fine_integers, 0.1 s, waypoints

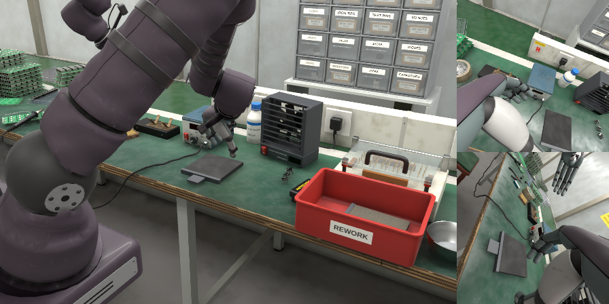R 602 -117 131, 39 0 -92, 39 91 16, 58, tips 15 6 139, 24 78 141, 6 78 141, -9 32 70, -22 31 62. L 638 141 260, 8 -74 -66, -82 -43 38, 114, tips 15 24 137, 21 -109 141, 4 -109 141, -13 -110 136, -28 -111 118. Camera -241 -662 577, 77 49 -42, 53 -85 0
60224,-11713,13106,5893,26845,1149,5756,1482,563,13944,2387,7801,14054,627,7838,14055,-916,3185,6997,-2221,3140,6241,63818,14119,26047,21206,-10573,5793,11420,1504,2438,13741,2105,-10926,14062,401,-10931,14050,-1255,-10998,13595,-2805,-11108,11815

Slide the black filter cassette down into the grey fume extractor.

59755,-5746,10686,2763,29340,380,5800,1477,565,13943,2382,7784,14051,611,7903,14038,-918,3184,7006,-2223,3139,6249,63804,14106,26037,21194,-10579,5796,11420,1504,2438,13741,2105,-10926,14062,401,-10931,14050,-1255,-10998,13595,-2805,-11108,11814
